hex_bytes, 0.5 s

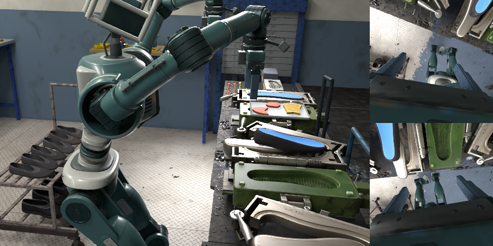R 202 314 1119, 0 100 0, -1 0 -100, 110. L 108 255 1465, 0 100 0, -1 0 -100, 110. Base. Camera 743, 1 36 93, 100 -2 0

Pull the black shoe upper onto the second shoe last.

8008008008008008000008008008008008008000009F5B3B71A
